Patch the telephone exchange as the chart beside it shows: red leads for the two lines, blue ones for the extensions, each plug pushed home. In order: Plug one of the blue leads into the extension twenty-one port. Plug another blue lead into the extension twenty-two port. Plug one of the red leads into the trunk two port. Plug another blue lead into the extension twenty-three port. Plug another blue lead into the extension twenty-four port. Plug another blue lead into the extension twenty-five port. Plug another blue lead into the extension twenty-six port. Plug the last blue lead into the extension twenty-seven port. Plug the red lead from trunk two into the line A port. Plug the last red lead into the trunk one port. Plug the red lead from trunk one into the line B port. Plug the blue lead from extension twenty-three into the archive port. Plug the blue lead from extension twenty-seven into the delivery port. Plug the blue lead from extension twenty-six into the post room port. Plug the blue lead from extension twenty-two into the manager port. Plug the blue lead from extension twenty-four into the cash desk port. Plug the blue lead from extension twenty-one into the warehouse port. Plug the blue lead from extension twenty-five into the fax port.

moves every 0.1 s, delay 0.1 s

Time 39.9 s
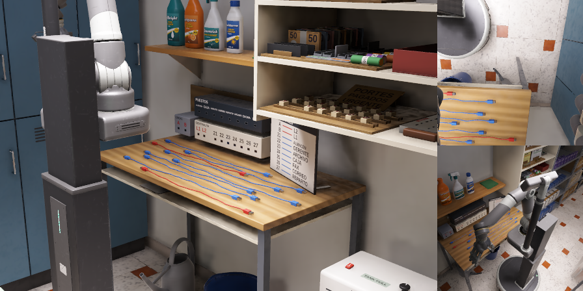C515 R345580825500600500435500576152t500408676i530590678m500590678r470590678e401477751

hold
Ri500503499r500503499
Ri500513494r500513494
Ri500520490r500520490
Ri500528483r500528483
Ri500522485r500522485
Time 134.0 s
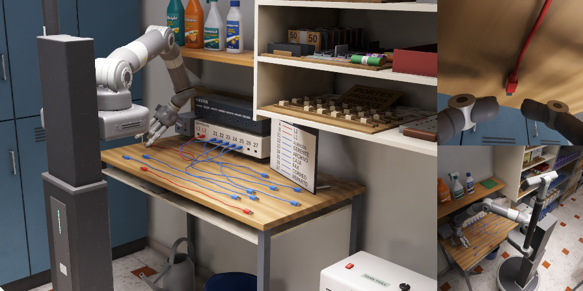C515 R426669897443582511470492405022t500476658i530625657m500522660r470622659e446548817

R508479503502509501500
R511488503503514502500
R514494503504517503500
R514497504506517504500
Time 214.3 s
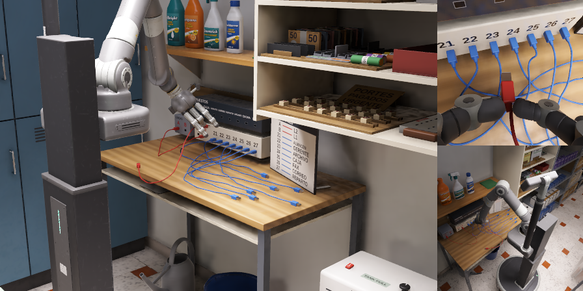C515 R482641848560579517538491408007t500482658i530595676m500513661r470595676e432500793

R475508545503492495500t500509495m500486492
R475509544504492496500t500511494m500484490
R477510544503492496500t500512493m500482489e491521521
R479511544503493496500m500480488e493524521
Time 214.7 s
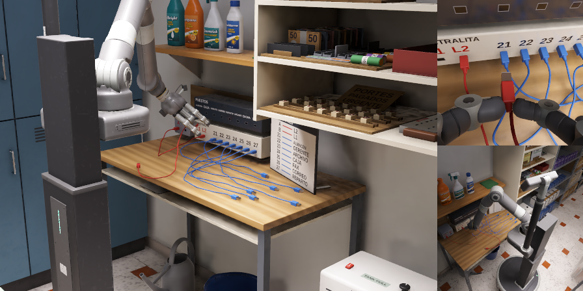C515 R473645866562574526547491412007t500482658i530595676m500513661r470595676e428507801

R485517544502494497500t500513492
R492524542502494499500
R503529534
R511530524501497500500
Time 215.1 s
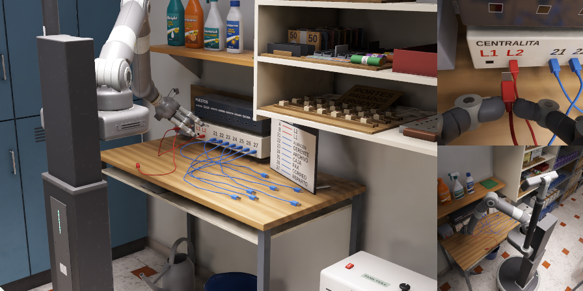C515 R466654887562570534555492417007t500482658i530595676m500513661r470595676e426523813

R513525515
R510518508
R506509503
Rt500511493i500499500m500482489r500499500
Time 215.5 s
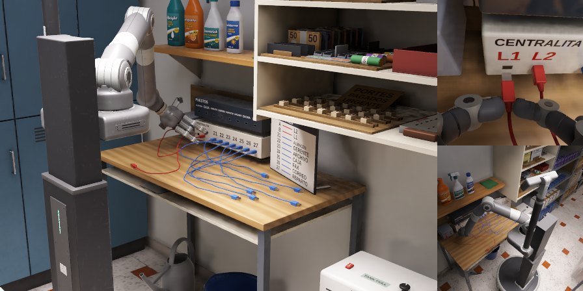C515 R470663893562570535556492418007t500482658i530595676m500513661r470595676e428531816

Rt500508495i500498501m500488493r500498500
Rt500506496i500499500m500490494
hold
Rr500501500
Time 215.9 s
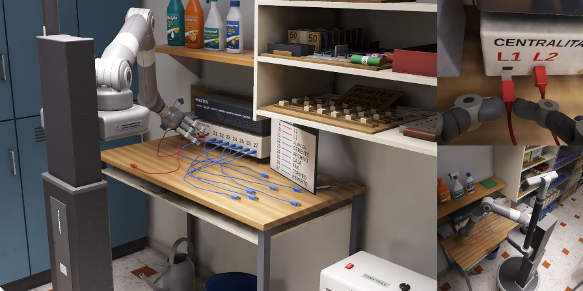C515 R470664893562570536557492418007t500482658i530594677m500513661r470593677e428532816

Ri500501500
hold
R500500499
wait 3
R500500500499501499500
R501500500498502499500
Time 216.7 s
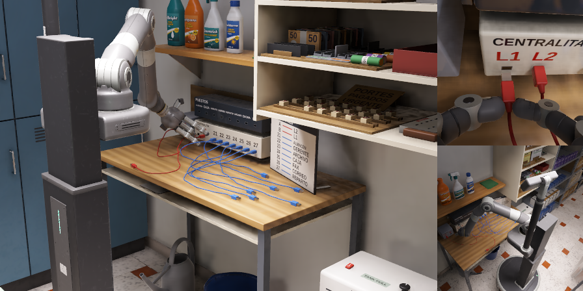C515 R470664893562570536556492418007t500482658i530594677m500513661r470594676e428531816

R501500501498502499500
R501499501498502499500
R501499501498502499500
R501500502498502499500
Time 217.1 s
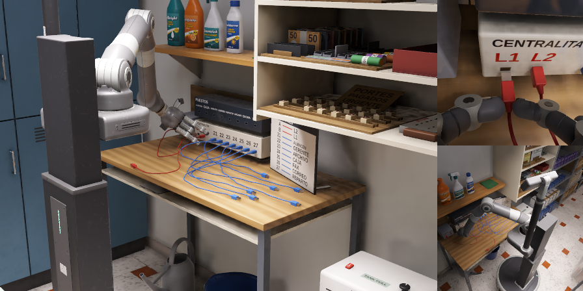C515 R471664893564570531554488416007t500482658i530594677m500513661r470594677e428533817

R502500502499501499500
R504500503
R505499504
R505500504
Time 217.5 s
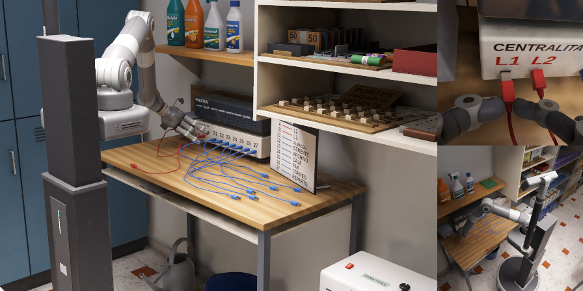C515 R472664895565570530552487416007t500482658i530594677m500513661r470594677e428535818

R504500502
Rt500507496m500488493r500501500
Rt500508495m500486492
Rt500510495m500484491
R503500501t500511494m500482489
R505500503t500512493m500480488
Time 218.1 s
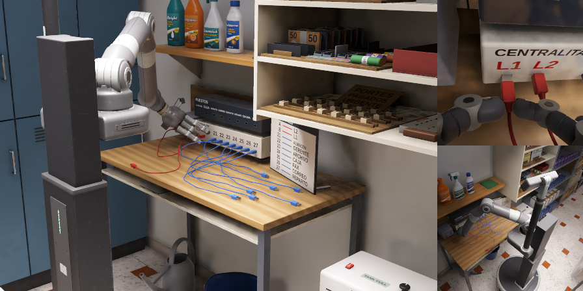C515 R472664895565570530553487416007t500482658i530594677m500513661r470595676e428535818

R508500505
R508500505
R510499506
R511499507
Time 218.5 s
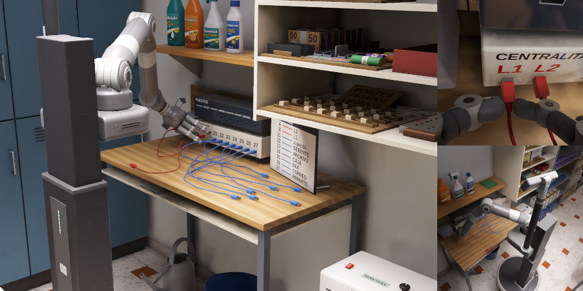C515 R473664896565570530552487416007t500483658i530594677m500513661r470595676e429536818

R512500508
R510500507
hold
hold
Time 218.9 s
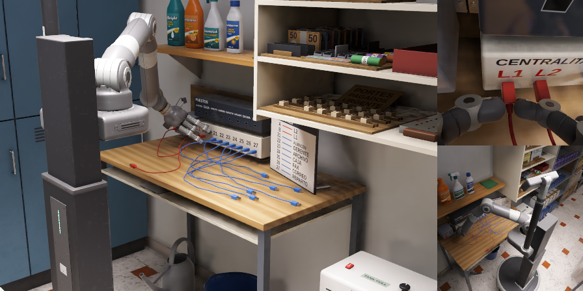C515 R474664897565570529552487416008t500483657i530594677m500514660r470595676e430536818

R505499503495500495500
R501499500491500491500t500509496m500484492
R500500500491500492500t500503498m500494497
R500500501493500494500t500499500m500501500
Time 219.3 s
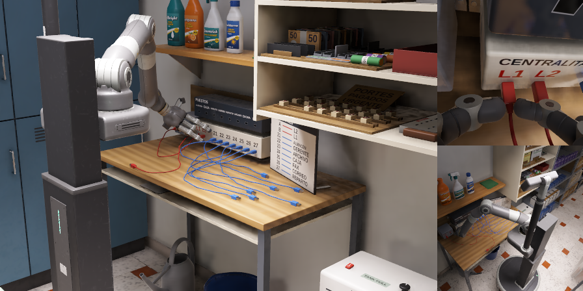C515 R474664897570567524551476418008t500483657i530594677m500514661r470595676e427540820

R501500500496500497500t500498499m500502499
R500500500t500496500m500504500
R499500500t500495500m500505500
R497499498t500495501i500515492m500506500r500514492
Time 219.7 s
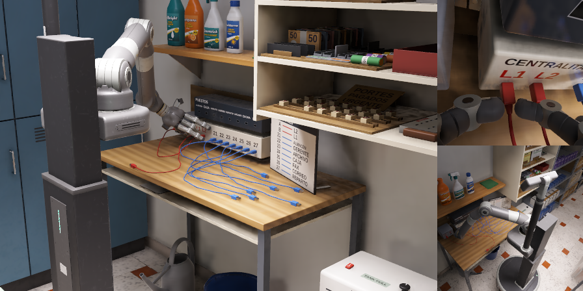C515 R474664897573565521550470419011t500481657i530594677m500516660r470595676e426542821

R492493493i500520488r500522487
R485485487499498500500i500521487r500523486
R478478479496492499500i500516489r500516489
R475476473493485498500i500511492r500509492
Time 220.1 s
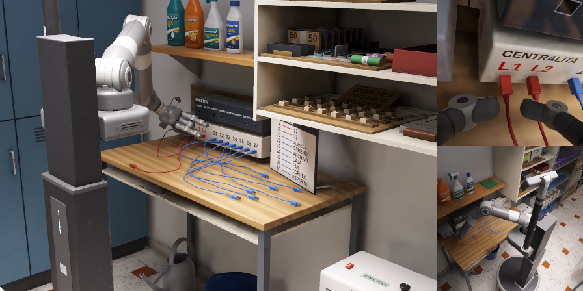C515 R471661894573565521551469420021t500477658i530612667m500521660r470614665e424537819

R481481475489476497500i500507494r500505495
R489489479486468496500r500503497
R494495482485465494500i500502498r500503497e514475483
R495497484486465493500r500503497
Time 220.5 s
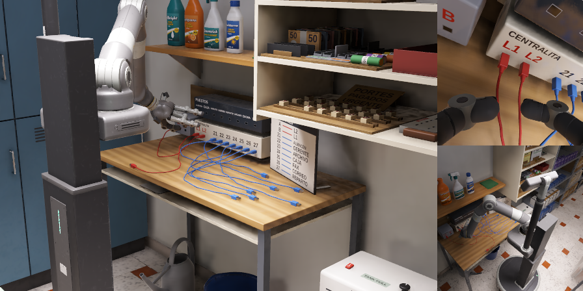C515 R462652883564566539576453454022t500476658i530623658m500521660r470620661e424518810

R495497485487465492500i500501499r500503497
R495497485488464491500r500503497
R495497485489464491500r500507494
R496497486490464490500r500507494
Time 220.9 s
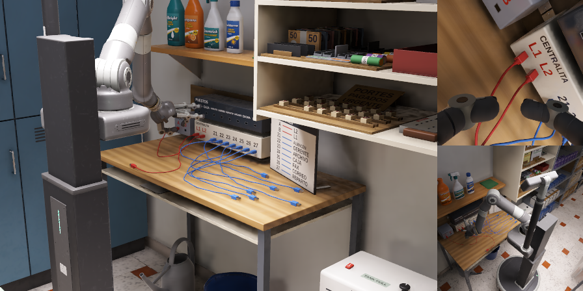C515 R459651876547568556578438509022t500476658i530624657m500521660r470618663e431510803

R496497486491464489500r500508493
R495498485492464488500r500503497
R494498485494463488500
R493499485495463487500
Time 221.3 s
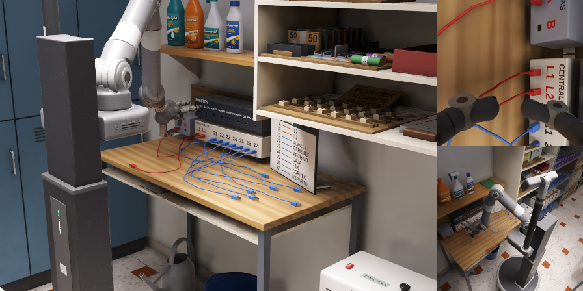C515 R456650871529570566553431549022t500476658i530624657m500521660r470625657e438507798

R493500484496464486500
R491502483497464486500
R490503482499464486500
R490504481500464486500
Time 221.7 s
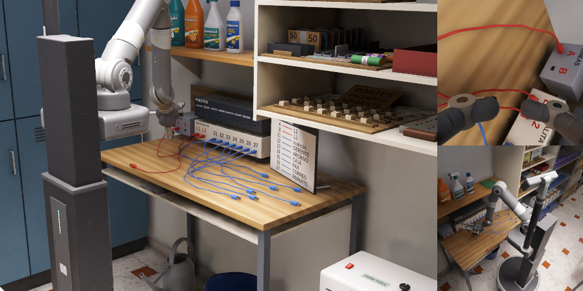C515 R451650863503570571496429571022t500476658i530624657m500521660r470625657e448505792

R488506481501464485500
R487507480503465485500
R486508480504465485500
R486509479505465485500
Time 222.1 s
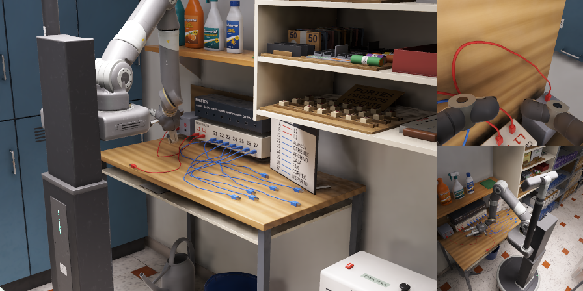C515 R446652855484570569450434556022t500476658i530624657m500521660r470625657e451506791

R485509479506464485500
R484510479507465485500
R484510479508465486500e496510512
R484509479509465487500e494511513
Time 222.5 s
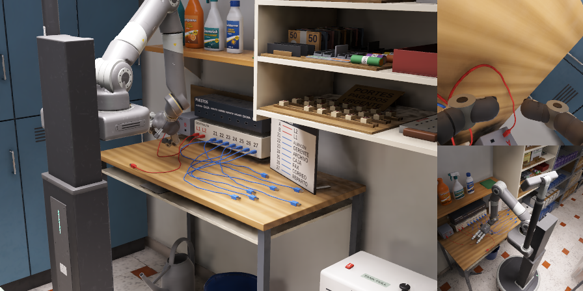C515 R439656845465570562416447513022t500476658i530624657m500521660r470625657e452510794

R484509479510465487500
R483509479511465488500
R481511476512465489500
R479512474512467490500
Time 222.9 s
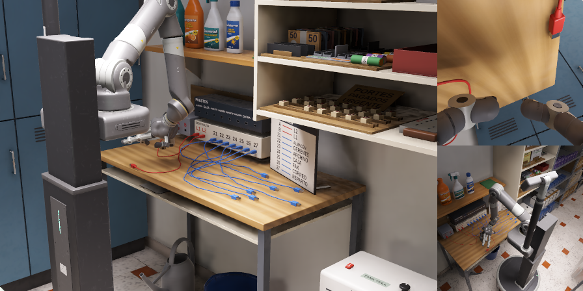C515 R431660835449570549415467459022t500476658i530624657m500521660r470625657e450514799

R477514471509474493500
R476514470506482496500
R481512475503491498500e497513510
R488508483e498509507
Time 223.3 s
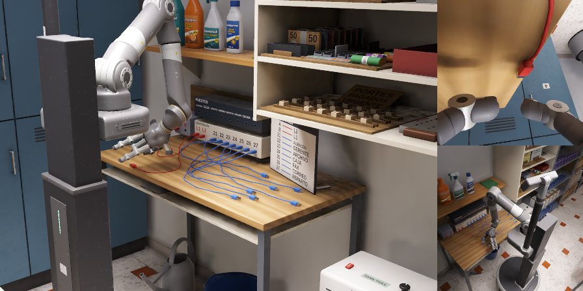C515 R421666822439570537437485424022t500476658i530624657m500521660r470625657e448520804

R494504491500500500500
hold
R500500500
R500500500
